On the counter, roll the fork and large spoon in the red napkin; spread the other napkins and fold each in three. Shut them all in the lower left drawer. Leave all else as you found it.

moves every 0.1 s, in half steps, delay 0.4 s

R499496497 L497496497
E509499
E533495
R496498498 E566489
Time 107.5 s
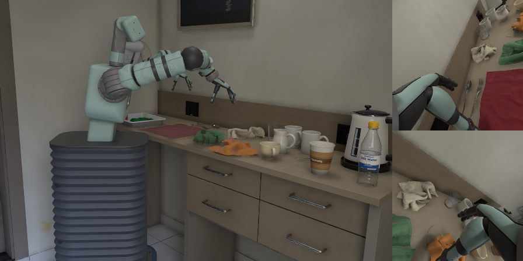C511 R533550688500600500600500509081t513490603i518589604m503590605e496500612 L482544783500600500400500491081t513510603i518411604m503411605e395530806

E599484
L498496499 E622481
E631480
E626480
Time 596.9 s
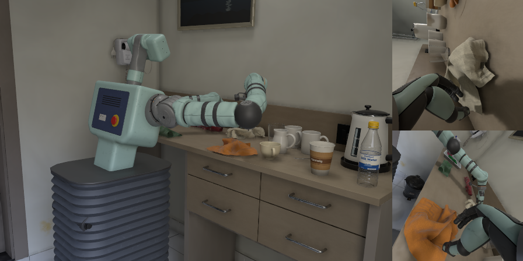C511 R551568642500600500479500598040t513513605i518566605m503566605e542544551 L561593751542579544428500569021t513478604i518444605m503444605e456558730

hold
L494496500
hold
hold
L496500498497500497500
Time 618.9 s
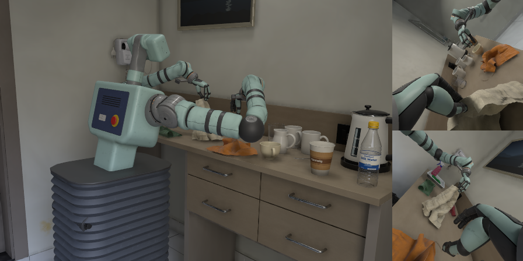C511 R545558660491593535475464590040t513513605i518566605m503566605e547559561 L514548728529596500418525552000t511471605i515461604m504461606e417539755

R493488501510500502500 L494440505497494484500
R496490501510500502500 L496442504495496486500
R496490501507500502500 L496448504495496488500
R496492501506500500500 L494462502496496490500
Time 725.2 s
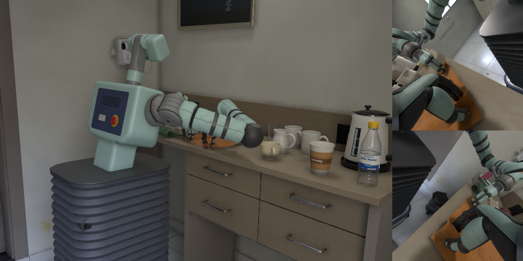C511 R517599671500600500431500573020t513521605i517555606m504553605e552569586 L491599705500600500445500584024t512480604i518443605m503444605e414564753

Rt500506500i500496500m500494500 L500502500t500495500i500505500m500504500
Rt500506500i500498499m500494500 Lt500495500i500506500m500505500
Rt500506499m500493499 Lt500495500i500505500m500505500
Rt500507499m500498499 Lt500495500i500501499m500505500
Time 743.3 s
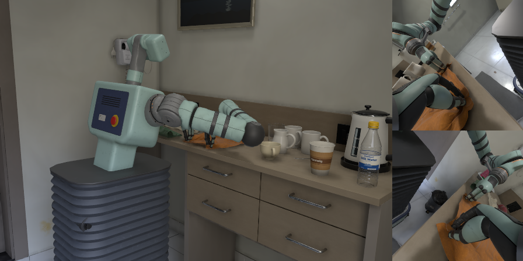C511 R519599668500600500434500575000t514535605i518547605m504543605e552566582 L492599697501600500431500573000t515461605i517450605m503460605e415563753

Rt500487499i499511499m500512499 Lt499519497i500497500m501487498
Rt500491499i499508499m500509499 Lt499514498m500495500
Ri500504500 Lt500504500i500500501
Rt500506500i500498500m500500501 Lt500490502i500504500m500504501
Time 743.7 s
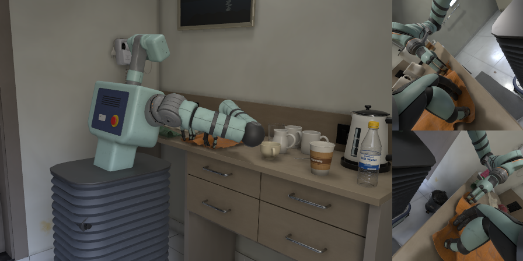C511 R519599668500600500434500575035t513516605i518564605m503562605e552566582 L492599697500600500431500573032t513482604i518435605m503438605e415563753

Rt501515500i500491501m500495501 Lt501481501i500508499m500505500
Rt501520498i500487500m500492500 Lt501480500i500509499m500505500
Rt501516498 Li500507499m500504500
R502500496t501511498i500492499m500494499 L497498503t501491499i500506499m500505500
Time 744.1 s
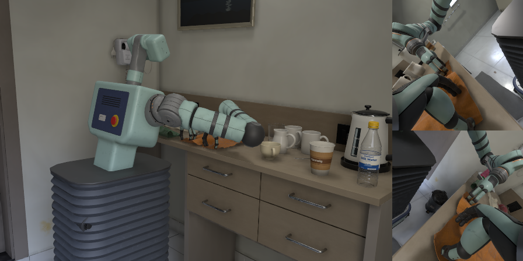C511 R519599668500600500434500575052t512508604i517572604m503572604e552566582 L492599697501600500431500573049t512495603i518435605m504431605e415563753

R503498495t500504500m500496500 L496498504t500497500m500505500
R503498495t500499501i500499500 L494498502t499500500i500502500
R502498496t499497502 Lt499502501
R502498496m500498501 L494498502t500503501i500500501m500502501
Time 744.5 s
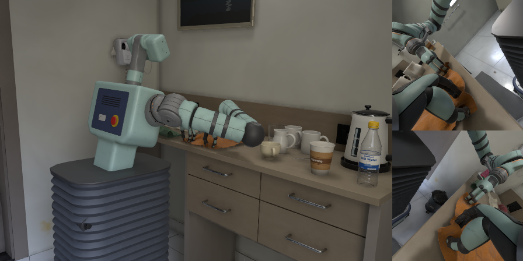C511 R519599668500600500434500575023t514527602i517560604m503564604e552566582 L491599697500600500431500573023t513476603i518444604m504437605e415563753

R502498496t499497501 L494498502t500503501
R502498496 L494498502
R502500496i500500501 L496500504m500502500
R503500495t500498500 L496500504
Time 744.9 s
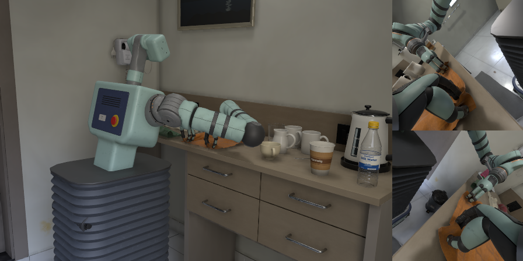C511 R520599667500600500434500575022t513526604i517559604m503562605e552566581 L491599698500600500431500573020t513476604i518446604m504440605e414563753

R503500495 L494500505
R503500495 L494500505
R503500495 L496500504t500501500
R503500495 L496500504
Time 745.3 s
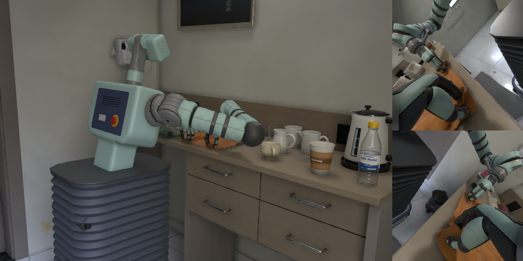C511 R521599666500600500434500575024t513524604i517559605m503562605e552566580 L490599699501600500431501573022t513478604i518446605m504440605e413563754

R503500495 L497500505
R503500495 L496500504t500501500
L496500504
R502500496i500498500
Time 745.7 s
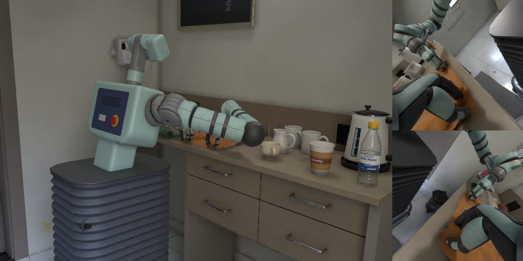C511 R522599665500600500434500575026t513523604i517560605m503562606e552565579 L489599699501600500432501573023t513478604i518446605m504440606e412563754

L497500503
hold
hold
hold
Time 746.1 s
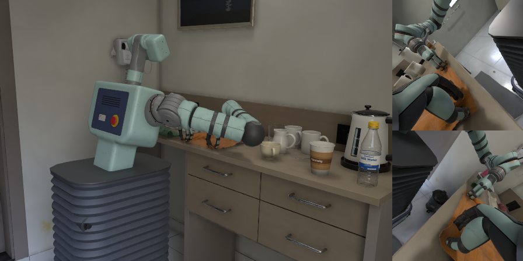C511 R522599665500600500434500575026t513523604i517562606m503561605e552565578 L489599700501600500432501573023t513479604i518446605m504440605e411563754

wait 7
R499498499 L499496501
R499494499 L499492501
R499484499t500494501i500499500m500501500 L500486500
R500476500t500490501i501505500m500505500 L499478499
R501472501 L499472501t500502500i500494500m500498500
R505470503t500494500 L502470506t500508500i500488500m500492500
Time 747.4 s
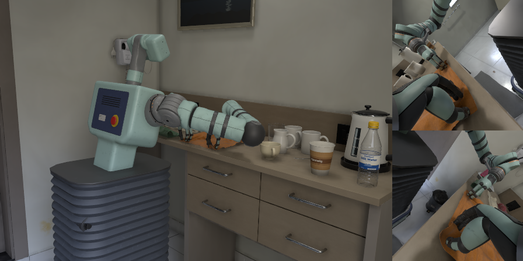C511 R522599665500600500434500575026t513523604i517561606m503561605e552565578 L488598701500600500431500573022t513479604i518446605m504442605e411562754

R513470512 L512470513
R522472518 L521470521501500499500
R531474526501500499500 L528470529
R536474532503500497500 L535470533501500499500
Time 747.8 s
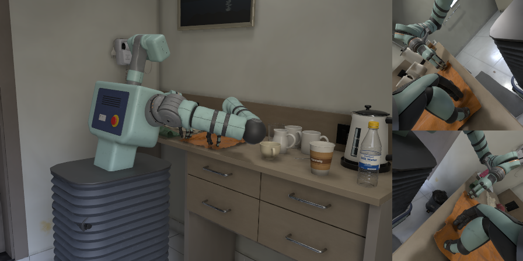C511 R523594665500600500434500575038t513514605i518565606m503565605e553561579 L489594701500600500431500573025t513480604i518444605m504441605e411559755

R539472535503500497500 L537470536503500497500
R542474535 L537472539
R539478535503500497500 L539476538503500497500
R540484536 L540480536
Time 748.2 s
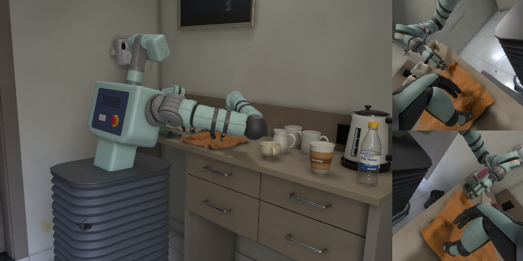C511 R529588670501600501434500575040t512513605i518566606m503565605e554559584 L494588707501600501432500573039t513486604i518434605m504434605e415555755

R543492537502500496500 L542484535
R543498537 L544490538502500496500
R544500538503502497500 L544494538
R543502539503502497500 L545494535503498497500
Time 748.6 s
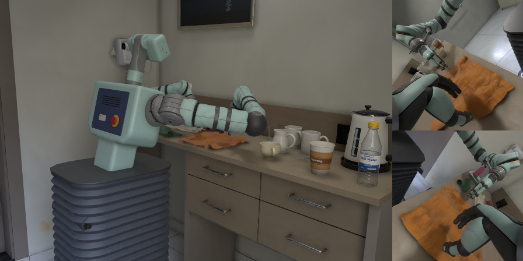C511 R539583678502600502434500575040t512513605i518566606m503565605e555558592 L503582715502600502432500573040t513487604i518434605m504434605e421552753

R543502539 L545494535
R543502537502500496500 L545496535503500497500
R539502535 L540496534
R532500530 L534496529
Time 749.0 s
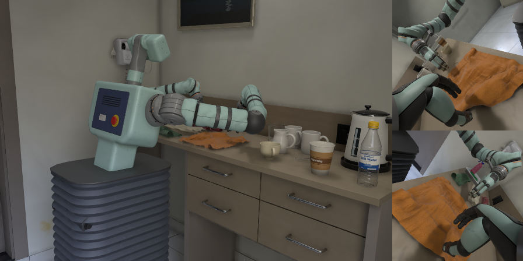C511 R548583686503600503434500575040t512513605i518566606m503565605e555558599 L513581723503600502432500573040t513487604i518434605m504434605e427552751

R523498520 L526494520
R512498511503500497500 L515494511503500497500
R504498504
hold
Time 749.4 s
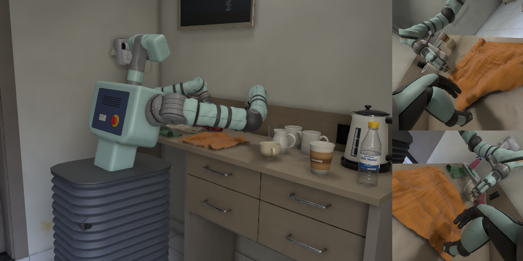C511 R559585695504600504434500575040t512513605i518566606m503565605e553558611 L524581732504600504432500573040t513487604i518434605m504434605e438551747

hold
L497498500
hold
hold
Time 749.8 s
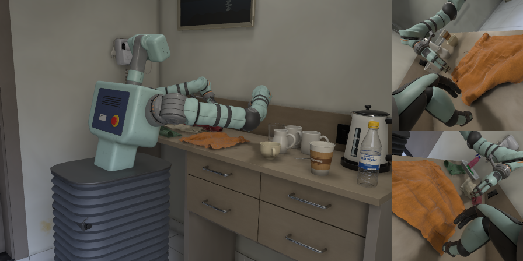C511 R561585698505600505434500575040t512513605i518566606m503565605e553558613 L527580734505600505432500573040t513487604i518434605m504434605e440551745

R499498501501500501500 L502500496497500497500
R498498504504500504500 L507502493496500496500
R498502507508500506500 L515506490492500494500
R499504508511500509500 L521512484488498489500
R498506510513500512500 L524516482487498488500
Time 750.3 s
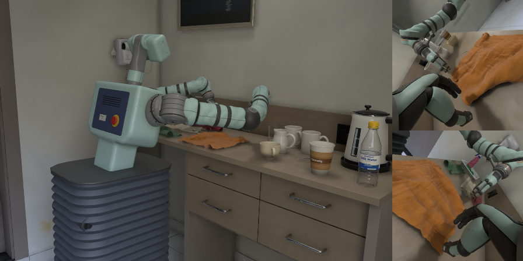C511 R562585698505600505434500575040t512513605i518566606m503565605e553558613 L527580734505600505432500573040t513487604i518434605m504434605e440551745

R498506513516500512500 L527514482487500485500
R499508511516500512500 L528516480487500485500
R499508511513500512500 L525516480485500486500
R498510507511500509500 L521518484488500489500
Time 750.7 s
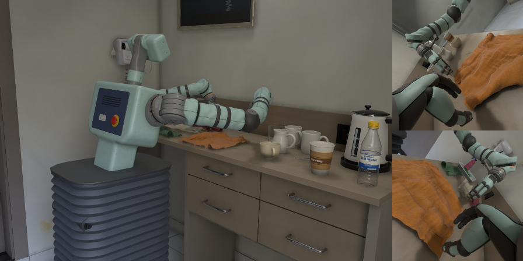C511 R562586700499599512434490575040t512513605i518566606m503565605e552561614 L532583731511599498432510572040t513487604i518434605m504434605e442556743

R497512505508502506500 L515518487493500493500
R497514503505502503500 L508520491498500494500
R497518500501500501500 L502520493
R497516500 L499518496500500500500
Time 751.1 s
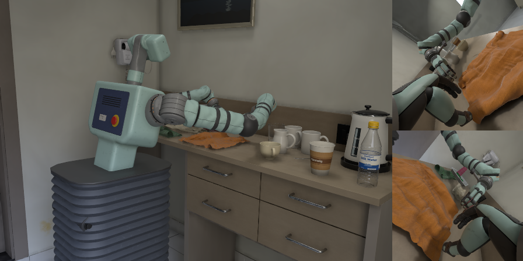C511 R562588703490597521435478573040t512513605i518566606m503565605e551565614 L538587728520597488433523571040t513487604i518434605m504434605e444561741

R497512500 L500514494
R496510498 L502512493
R497510497 L502512493
R497510497 L500510494
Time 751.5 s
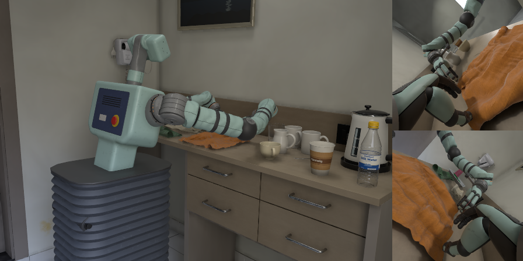C511 R562592704487596525437472572040t512513605i518566606m503565605e550568614 L541592726524596485434528570040t513487604i518434605m504434605e445565739

R497508500 L500510494
R497504500 L500506497
R497502500 L499504499
Lt500501501
